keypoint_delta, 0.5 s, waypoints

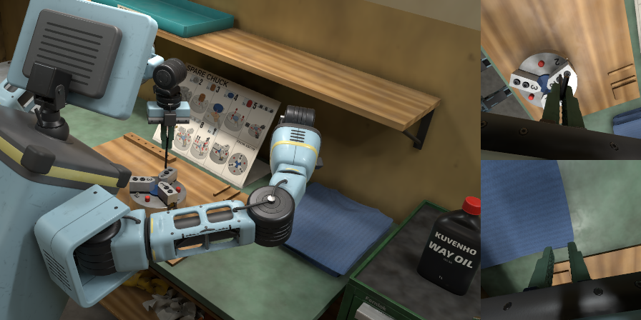R 203 732 1118, 0 100 -1, -65 0 -76, 22. L -129 698 1254, 0 100 0, 97 0 24, 6. Base. Camera 893, 6 50 86, 99 -11 0

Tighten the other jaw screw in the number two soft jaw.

R500500500 L504501488495500499505500502 B500500500
